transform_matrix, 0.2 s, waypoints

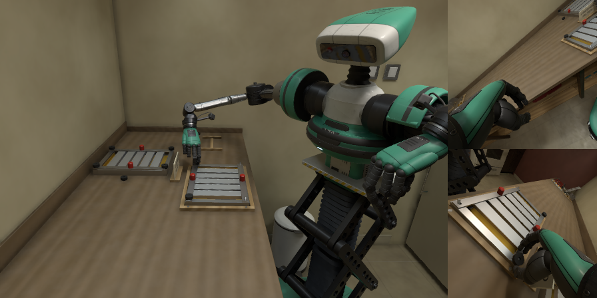R 350 -483 52, 1 0 -100, 32 95 0, 34, tips 15 22 124, 23 71 126, 6 71 125, -10 40 66, -22 39 60. L 327 309 284, -1 0 -100, -88 48 1, 16, tips 15 -31 125, 23 -61 126, 7 -62 126, -10 -40 66, -21 -39 59. Base. Camera 844 551 573, -49 -79 -38, -86 52 3
right matrix: -0.949 0.316 0.008 0.350 0.316 0.949 0.001 -0.483 -0.007 0.003 -1.000 0.052; gripper: 0.034; thumb: 0.015 0.022 0.124; index: 0.023 0.071 0.126; middle: 0.006 0.071 0.125; ring: -0.010 0.040 0.066; little: -0.022 0.039 0.060
left matrix: -0.478 -0.878 -0.013 0.327 -0.878 0.478 0.000 0.309 0.006 0.011 -1.000 0.284; gripper: 0.016; thumb: 0.015 -0.031 0.125; index: 0.023 -0.061 0.126; middle: 0.007 -0.062 0.126; ring: -0.010 -0.040 0.066; little: -0.021 -0.039 0.059
base: 0.000 0.000 0.000

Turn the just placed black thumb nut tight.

right matrix: -0.879 -0.477 0.004 0.349 -0.477 0.879 0.004 -0.483 -0.006 0.002 -1.000 0.050; gripper: 0.036; index: 0.023 0.072 0.125; little: -0.021 0.039 0.060
left matrix: -0.481 -0.876 -0.014 0.327 -0.877 0.481 0.003 0.310 0.004 0.014 -1.000 0.284; index: 0.023 -0.061 0.125; middle: 0.007 -0.061 0.125; little: -0.021 -0.039 0.058
base: 0.000 -0.001 0.000
